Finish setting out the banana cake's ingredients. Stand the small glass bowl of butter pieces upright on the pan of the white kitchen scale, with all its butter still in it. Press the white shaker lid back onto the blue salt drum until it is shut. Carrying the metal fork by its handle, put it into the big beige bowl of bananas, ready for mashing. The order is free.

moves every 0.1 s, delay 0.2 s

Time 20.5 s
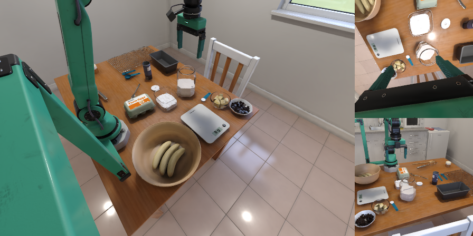C552 R512571399500600500434500575110

hold
R500495500
R500487500500500500466
R494484503500499500500
R485488509500496500500
R472505516500493500500
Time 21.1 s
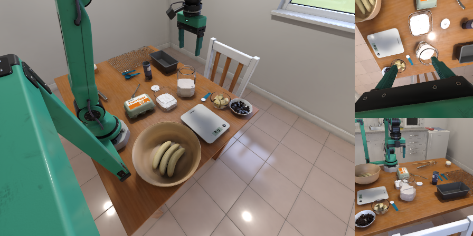C552 R512568399500600500434500575078

R461526523500491500500
R454543526500489500500
R451551528500488500500
R450554529500488500500
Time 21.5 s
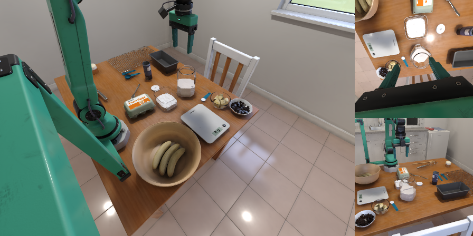C552 R502571404500600500428500570076

R450554529500488500500
R450554528500488500500
R450554528500488500500
R451555528500488500500
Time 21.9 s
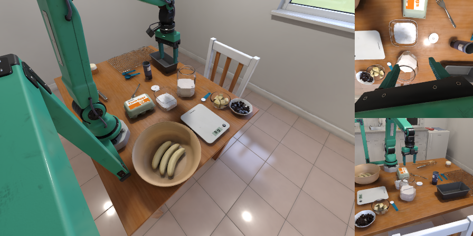C552 R486589414500600500419500559076

R452556528500489500500
R458555524500490500500
R467554519500492500500
R477552513500495500500
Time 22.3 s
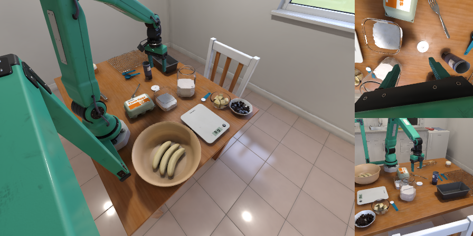C552 R469608423500600500412500548076

R486551508500497500500
R492545504
R497536502
R499524500
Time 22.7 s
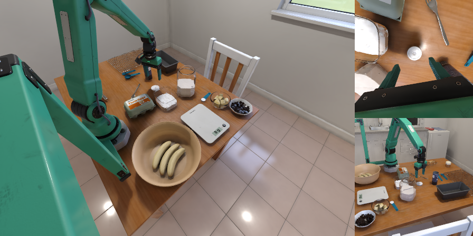C552 R462625428500600500409500542076

hold
hold
hold
hold
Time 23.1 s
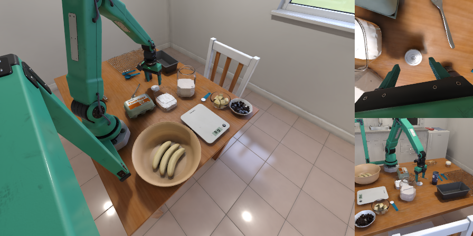C552 R461633428500600500409500542076

R500506500
R500514499
R500523499
R500528498
R500527499
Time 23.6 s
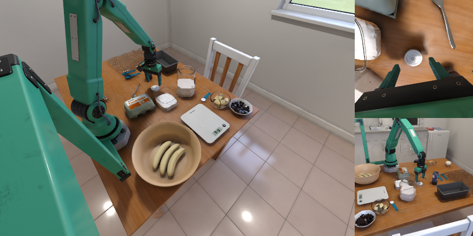C552 R461635428500600500409500542076

R500522499
R500513500
hold
hold
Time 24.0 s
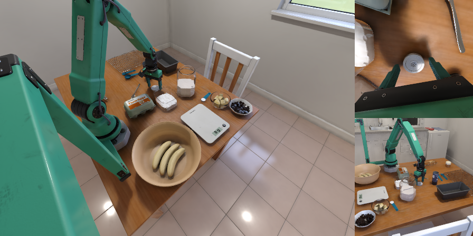C552 R461645427500600500409500542076

hold
R500500500500500500460
R500500500500500500460
R500500500500500500460
R500500500500500500460
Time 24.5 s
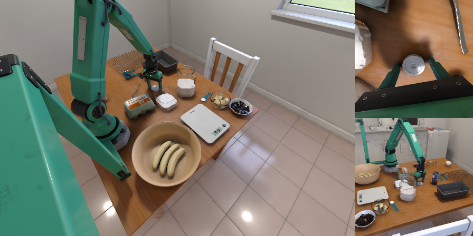C552 R461645427500600500409500542076

R500500500500500500490
R500500500500500500490
R500500500500500500490
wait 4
R500492500
R500483500
R500468501
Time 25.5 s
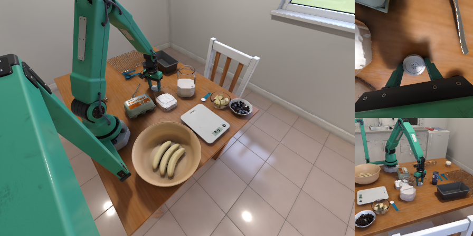C552 R461645427500600500409500542055

R499457502
R496444508500498500500
R493438515500497500500
R488438527500495500500
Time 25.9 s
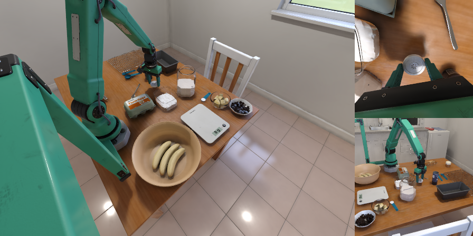C552 R461634428500600500409500542055

R483443537499493500500
R477454548499491500500
R474465554500489500500
R474475554500489500500
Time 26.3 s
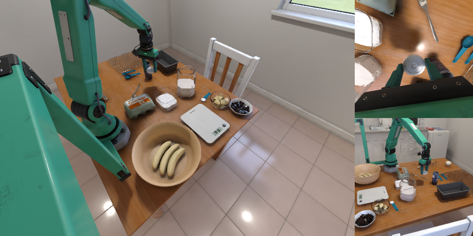C552 R457614437500600500407500536055

R477481548500491500500
R483490537500493500500
R488498527501495500500
R493506516
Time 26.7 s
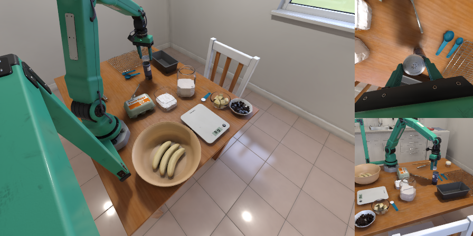C552 R449605454500600499403500525055

R496510508
R499509503
hold
hold
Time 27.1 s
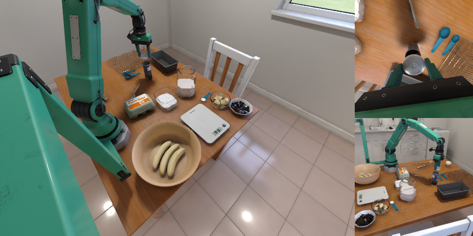C552 R446607460500600500402500522055

hold
R500500500
hold
R500504499
R500510496
R501516495
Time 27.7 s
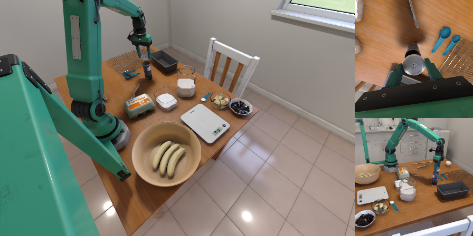C552 R446608460500600500402500522055

R501519495
R501518496
R500515498
R500512499
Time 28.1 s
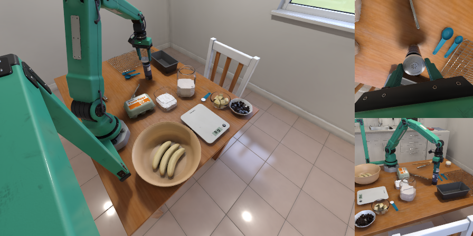C552 R446613458500600500402500522055

R500510500
R500509500
R500512499
R500515499
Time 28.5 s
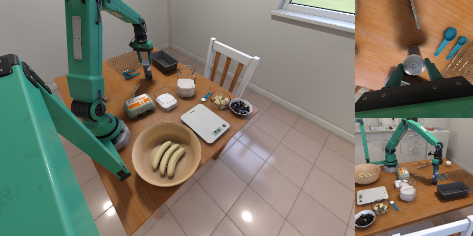C552 R446616458500600500402500522055

R500517498
R500518498
hold
hold
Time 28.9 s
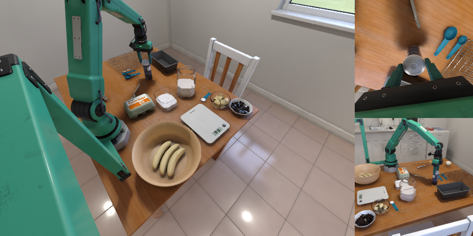C552 R446616459500600502402500522056

hold
hold
R500504499499500500518
R500501499
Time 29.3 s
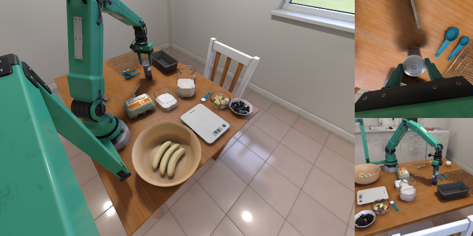C552 R446619458500600500402500522055

R499500499
hold
hold
R500499500
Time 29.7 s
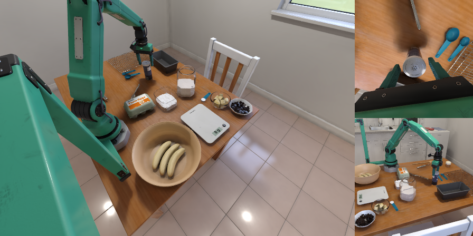C552 R446619458500600499402500522073

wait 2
R500493500
R500485500
R498472497
R496466491501499500461
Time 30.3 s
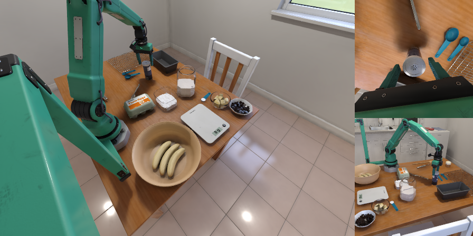C552 R446619458500600499402500522073

R488479476501498500500
R480500461500497500500
R475520450500496500500
R473530446500496500500
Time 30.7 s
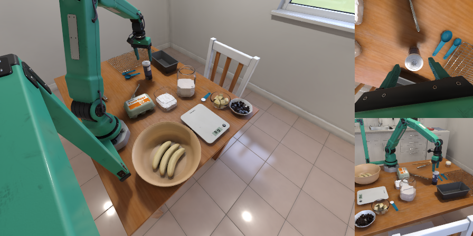C552 R445609455500600500402500521072

R473534445500495500500
R474535447499495500500
R479536456
R484536468499498500500
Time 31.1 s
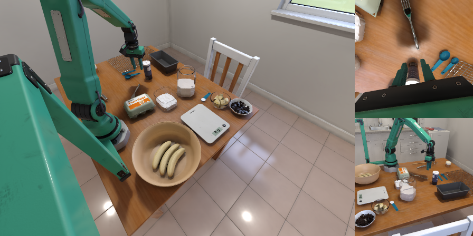C552 R436618438500600501401500516034

R491532481
R495526491500499500500
R498516496
hold
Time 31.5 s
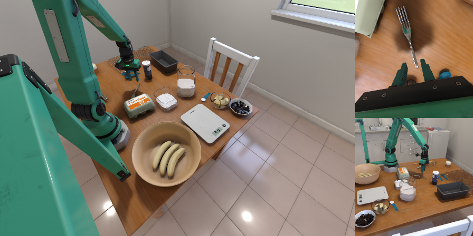C552 R430629426500600500401500513034

hold
hold
hold
R501506499
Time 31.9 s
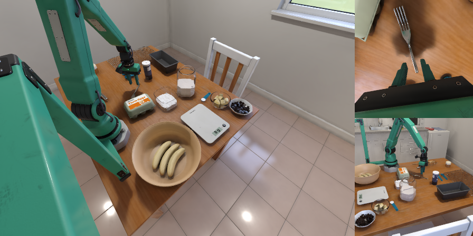C552 R430633425500600500401500512034

R501513498500499500500
R501522496500498500500
R501527497
R500527498
R500522499
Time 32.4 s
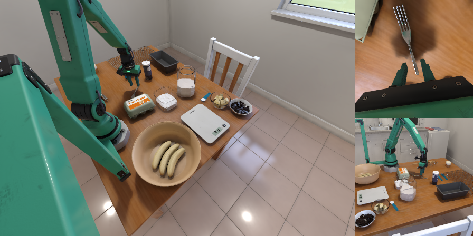C552 R430637424500600500401500511034

R500514499
hold
hold
hold
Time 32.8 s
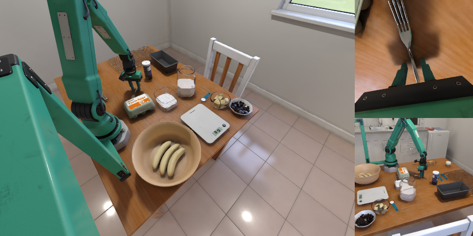C552 R430645424500600500401500511034

hold
R500500500500500500465
hold
hold
hold
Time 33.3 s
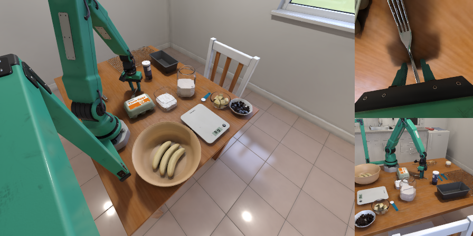C552 R430645424500600500401500511026

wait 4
R500491500
R500481500
R500464499
R502451497500502500500
